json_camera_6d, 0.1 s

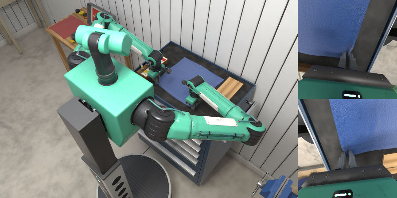R 265 44 1468, 9 59 80, 67 -63 39, 11. L 54 -113 1608, 9 59 80, -68 63 -38, 10. Base. Camera 2175, -7 -61 -79
{"right": {"position": [0.265, 0.044, 1.468], "rotation": [-0.733, -0.505, 0.457, 0.675, -0.628, 0.388], "gripper": 0.011}, "left": {"position": [0.054, -0.113, 1.608], "rotation": [0.729, 0.507, -0.461, -0.678, 0.626, -0.384], "gripper": 0.010}, "base": [0.000, 0.000, 0.000]}

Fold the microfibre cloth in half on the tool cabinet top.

{"right": {"position": [0.269, 0.044, 1.472], "rotation": [-0.733, -0.505, 0.457, 0.675, -0.622, 0.396], "gripper": 0.006}, "left": {"position": [0.057, -0.113, 1.613], "rotation": [0.729, 0.507, -0.461, -0.678, 0.626, -0.385], "gripper": 0.006}, "base": [0.000, 0.000, 0.000]}
